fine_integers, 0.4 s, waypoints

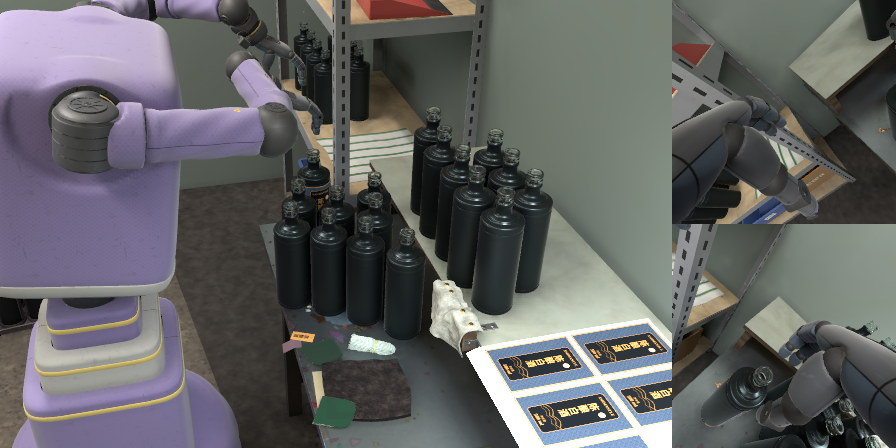R 489 99 296, 11 1 -99, 99 2 11, 62, tips 17 1 105, 26 79 106, 7 79 106. L 489 303 334, 1 1 -100, -100 0 -1, 83, tips 17 11 104, 26 -92 107, 7 -92 107. Camera 207 -1430 1029, 20 82 -53, 97 -24 0
48891,9917,29565,21556,21901,1303,6246,1675,126,10529,2632,7932,10644,718,7932,10644,48918,30346,33444,-22165,22138,28,8260,1681,1080,10424,2632,-9181,10655,718,-9181,10655

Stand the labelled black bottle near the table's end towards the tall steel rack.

48659,9895,29630,21529,21852,1366,6246,1703,163,10524,2632,7993,10619,718,7993,10619,48936,30347,33438,-22156,22140,17,8260,1681,1080,10424,2632,-9181,10655,718,-9181,10655
